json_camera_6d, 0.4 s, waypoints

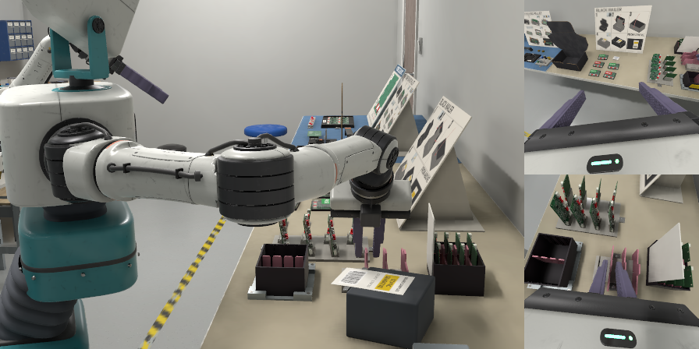R 190 133 1177, 9 66 75, 99 1 -13, 20. L -249 -193 1567, 78 54 33, 25 21 -94, 128. Base. Camera 474, -2 -97 -22
{"right": {"position": [0.190, 0.133, 1.177], "rotation": [0.093, -0.751, 0.654, 0.992, 0.011, -0.128], "gripper": 0.020}, "left": {"position": [-0.249, -0.193, 1.567], "rotation": [0.574, -0.818, -0.027, 0.255, 0.210, -0.944], "gripper": 0.128}, "base": [0.000, 0.000, 0.000]}

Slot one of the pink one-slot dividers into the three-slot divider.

{"right": {"position": [0.190, 0.138, 1.178], "rotation": [0.092, -0.751, 0.654, 0.992, 0.010, -0.128], "gripper": 0.000}, "left": {"position": [-0.249, -0.193, 1.567], "rotation": [0.574, -0.818, -0.027, 0.255, 0.210, -0.944], "gripper": 0.128}, "base": [0.000, 0.000, 0.000]}
